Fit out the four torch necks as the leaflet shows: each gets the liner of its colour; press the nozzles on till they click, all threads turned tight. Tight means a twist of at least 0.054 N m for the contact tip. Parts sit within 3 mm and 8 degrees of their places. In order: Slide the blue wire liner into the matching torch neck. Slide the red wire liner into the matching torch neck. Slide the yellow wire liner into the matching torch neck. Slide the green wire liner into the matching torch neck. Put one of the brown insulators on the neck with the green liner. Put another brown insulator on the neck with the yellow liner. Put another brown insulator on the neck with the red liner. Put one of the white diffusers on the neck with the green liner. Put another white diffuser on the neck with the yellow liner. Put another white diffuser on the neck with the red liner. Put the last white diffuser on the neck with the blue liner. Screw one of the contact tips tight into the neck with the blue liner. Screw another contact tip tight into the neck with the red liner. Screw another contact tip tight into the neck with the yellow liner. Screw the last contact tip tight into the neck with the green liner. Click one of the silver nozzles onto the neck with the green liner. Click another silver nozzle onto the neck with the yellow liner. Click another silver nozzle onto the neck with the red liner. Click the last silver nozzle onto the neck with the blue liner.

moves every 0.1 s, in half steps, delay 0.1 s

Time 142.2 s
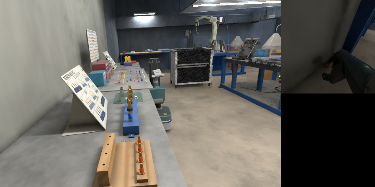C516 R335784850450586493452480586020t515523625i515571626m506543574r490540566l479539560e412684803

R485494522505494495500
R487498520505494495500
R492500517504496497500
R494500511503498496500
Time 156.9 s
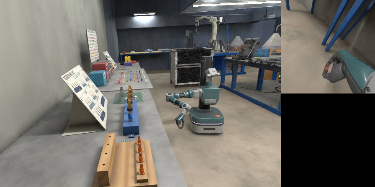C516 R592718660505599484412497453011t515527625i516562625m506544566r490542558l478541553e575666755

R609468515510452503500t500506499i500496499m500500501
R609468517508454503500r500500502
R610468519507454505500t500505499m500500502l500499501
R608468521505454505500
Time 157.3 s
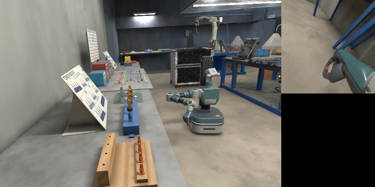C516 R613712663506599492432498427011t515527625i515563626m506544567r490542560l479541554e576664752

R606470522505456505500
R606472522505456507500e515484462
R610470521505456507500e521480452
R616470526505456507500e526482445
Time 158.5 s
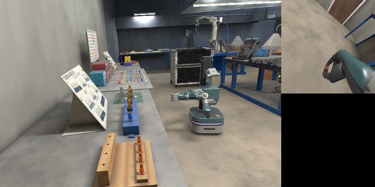C516 R664701677500600499491499400011t515527625i515563626m506544568r490542560l478540554e587657728

hold
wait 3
R500502500
hold
hold
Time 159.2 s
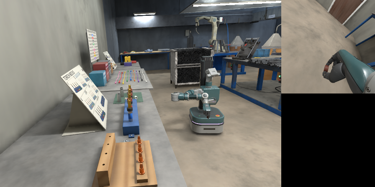C516 R664701677500600500491500400011t515527625i515563626m506544568r490542560l478540554e587657728

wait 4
R502496502
R502492502e498494502
R500484502e497486504
R500476500e496478503
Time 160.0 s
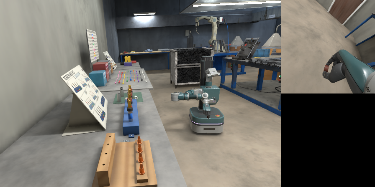C516 R664700677500600500491500400011t515527625i515563626m506544568r490542560l478540554e587656728

R500468500e498472502
R502460500e500462500
R502456500e498458502
R502450500e498456502
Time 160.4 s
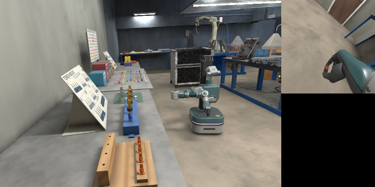C516 R664693677500600500491500400011t515527625i515563626m506544568r490542560l478540554e587651728

R502448500e498456502
R502456502e498460502
R500460502e496464503
R500460500e498462502
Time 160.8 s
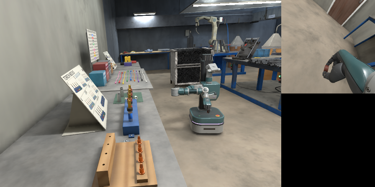C516 R664684677500600500491500400011t515527625i515563626m506544568r490542560l478540554e587642728

R502456500e498458502
R502460500e498462502
R502462502e498464502
R500462500e498462502
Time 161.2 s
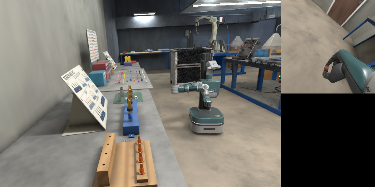C516 R664676677500600500491500400011t515527625i515563626m506544568r490542560l478540554e587634728

R502456500e496456501
R502452502e496452503
R502450502e498452502
R502450502e498454502
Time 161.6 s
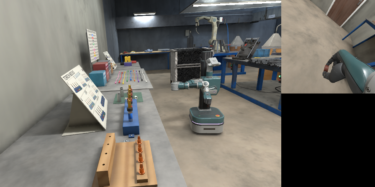C516 R664667677500600500491500400011t515527625i515563626m506544568r490542560l478540554e587625728

R502452500e498454502
R502458500e498458502
R500458500e496462503
R500456500e496460503
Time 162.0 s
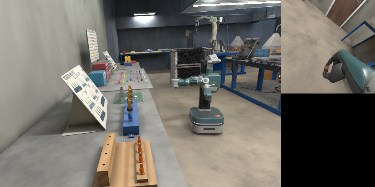C516 R664658677500600500491500400011t515527625i515563626m506544568r490542560l478540554e587616728

R502456502e498458502
R502454502e498456502
R502452502e498452502
R502450500e496450503
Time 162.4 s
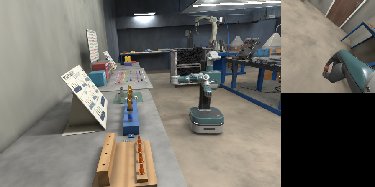C516 R664649677500600500491500400011t515527625i515563626m506544568r490542560l478540554e587607728

R502454500e498456502
R502456500e498458502
R502458502e498460502
R502454502e496458503
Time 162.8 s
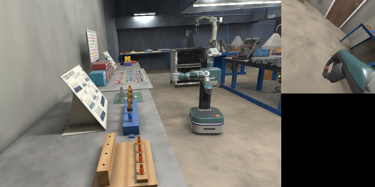C516 R664640677500600500491500400011t515527625i515563626m506544568r490542560l478540554e587598728

R502454502e498460502
R500454500e497456504
R502460500e498460502
R502458500e498460502
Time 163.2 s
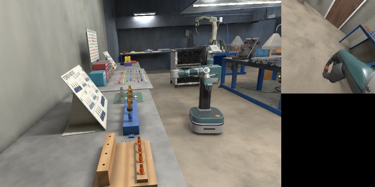C516 R664631677500600500491500400011t515527625i515563626m506544568r490542560l478540554e587589728

R502458502e496458503
R502454502e496456503
R502456502e496456503
R502462500e498460502
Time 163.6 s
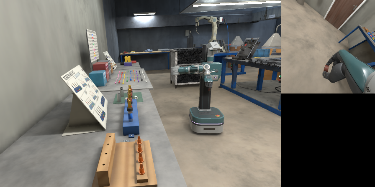C516 R664622677500600500491500400011t515527625i515563626m506544568r490542560l478540554e587580728

R502470500e498464502
R502478500e498474502
R502486502
R502494502
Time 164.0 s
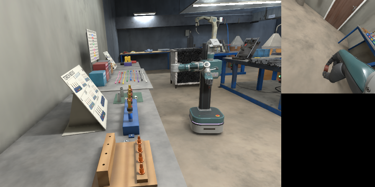C516 R664617677500600500491500400011t515527625i515563626m506544568r490542560l478540554e587573728

hold
hold
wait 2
R502492500e496496503
R502486500e496488503
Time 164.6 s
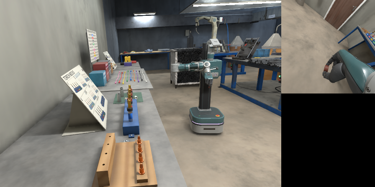C516 R664617677500600500491500400011t515527625i515563626m506544568r490542560l478540554e587573728

R502476502e496480503
R502470502e498474502
R502462502e496464503
R502456500e496456503
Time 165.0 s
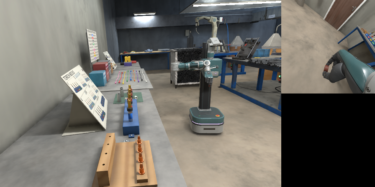C516 R664613677500600500491500400011t515527625i515563626m506544568r490542560l478540554e587569728

R502448500e496452503
R502442502e498450502
R502442502e498450502
R502446502e497450504
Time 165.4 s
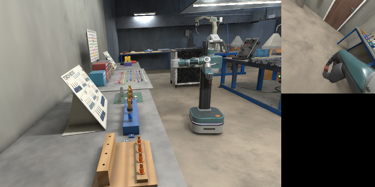C516 R664603677500600500491500400011t515527625i515563626m506544568r490542560l478540554e587559728

R502456500e498456502
R502456500e498460502
R502454502e496458503
R502452502e496454503
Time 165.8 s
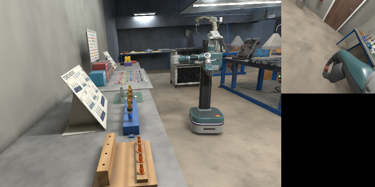C516 R664593677500600500491500400011t515527625i515563626m506544568r490542560l478540554e587550728

R502452502e497452504
R504458501e498458502
R504460503e498462502
R502458502e498464502
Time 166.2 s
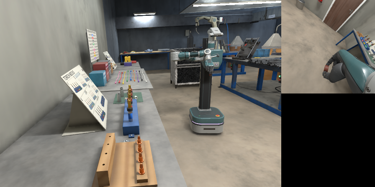C516 R664584677500600500491500400011t515527625i515563626m506544568r490542560l478540554e587541728

R502456502e496460503
R502454502e497456504
R502460500e496462503
R502458500e496460503
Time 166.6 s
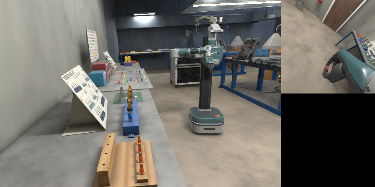C516 R664576677500600500491500400011t515527625i515563626m506544568r490542560l478540554e587532728

R502458500e496458503
R502456502e497456504
R502458502e497460504
R502460502e496466503
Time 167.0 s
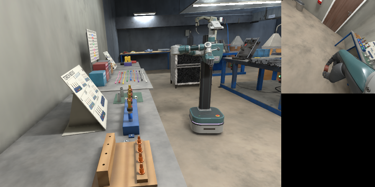C516 R664567677500600500491500400011t515527625i515563626m506544568r490542560l478540554e587524728

R504458503e498460502
R504458503e498458502
R504454503e496456503
R502454502e497458504
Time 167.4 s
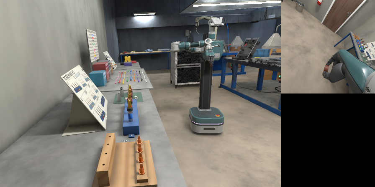C516 R664559677500600500491500400011t515527625i515563626m506544568r490542560l478540554e588516728

R502458502e497460504
R502462500e496464503
R502458500e496462503
R502454500e496458503
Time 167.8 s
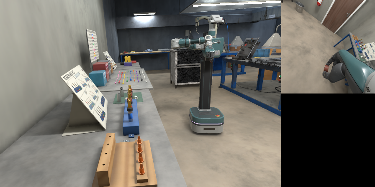C516 R664551677500600500491500400011t515527625i515563626m506544568r490542560l478540554e588508728

R504454503e496456503
R504460503e496460503
R504462503e496462503
R502460502e496462503
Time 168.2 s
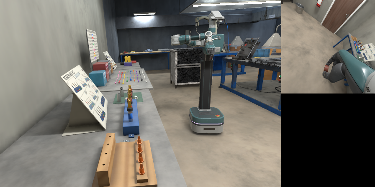C516 R664542677500600500491500400011t515527625i515563626m506544568r490542560l478540554e588499728

R502460502e496460503
R502464502e496462503
R504474503e498472502
R502482502e497482504
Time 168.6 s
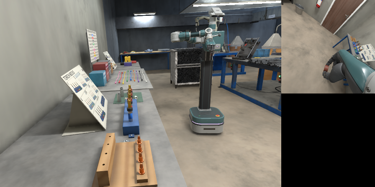C516 R664535677500600500491500400011t515527625i515563626m506544568r490542560l478540554e587491728

R502490502e495490505
hold
hold
hold
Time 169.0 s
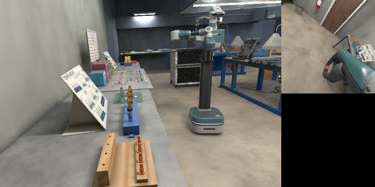C516 R664532677500600500491500400011t515527625i515563626m506544568r490542560l478540554e587488728

hold
B502502499
B506504496
R504498501 B512506493
B517509491
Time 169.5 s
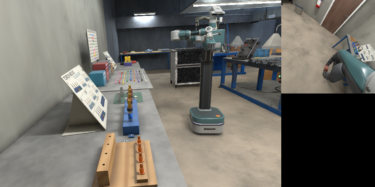C516 R664532676500600500491500400011t515527625i515563626m506544568r490542560l478540554e588488728

B521512489
B525514486
B529516483
B533518481
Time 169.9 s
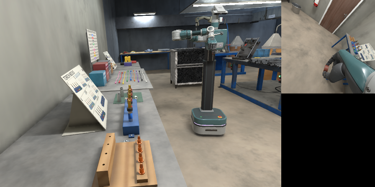C516 R664532668500600500487500401011t515527625i515563626m506544568r490542560l478540554e590488723

B537521479
B541522477
B545524475
B548526473
